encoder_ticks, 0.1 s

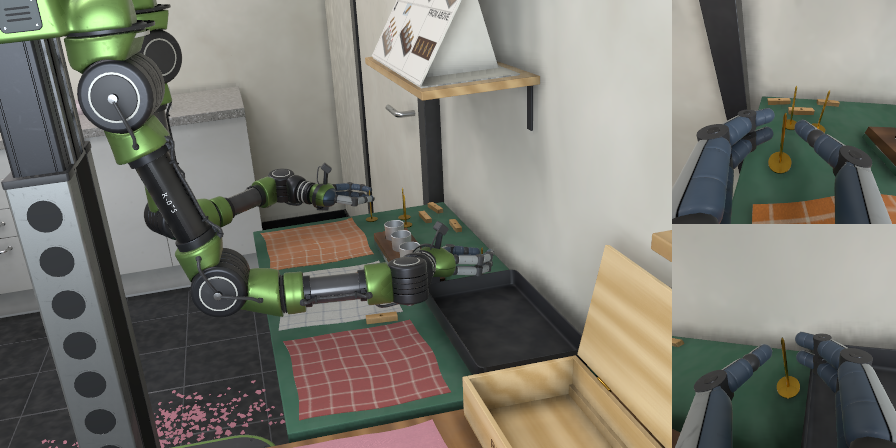R joints 7 10 80 82 -65 10, 712 -138 69, 94 30 -18, 31 -95 0, 26, tips 0 -22 145, 12 21 147, -12 21 147. L joints 34 -8 100 82 -78 10, 567 324 70, 98 -5 -17, -5 -100 0, 23, tips 0 21 146, 12 -19 146, -12 -19 146. Torso joints 568. Base. Camera 260 -1405 695, 12 92 -37, 98 -16 -10
2124,2164,2955,2976,1307,2163,26,0,-22,145,12,21,147,-12,21,147,2440,1953,3190,2981,1161,2158,23,0,21,146,12,-19,146,-12,-19,146,568,0,0,2048

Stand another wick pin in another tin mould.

2123,2165,2954,2976,1307,2163,25,0,-20,145,12,18,147,-12,19,147,2440,1953,3190,2981,1160,2158,22,0,18,146,12,-18,147,-12,-18,147,568,0,0,2048
